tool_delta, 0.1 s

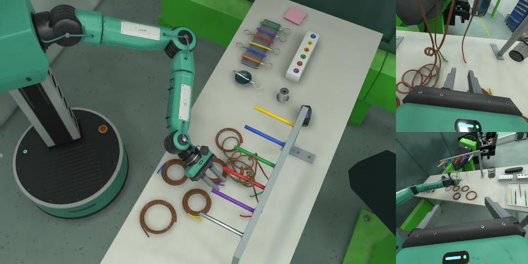R -569 1162 460, 90 44 8, 0 20 -98, 110. L 51 1500 566, 68 53 -51, -60 0 -80, 30. Camera 2454, -1 89 46, 100 1 0

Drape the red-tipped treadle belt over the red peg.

R500499500500500500500 L489464464489499507500
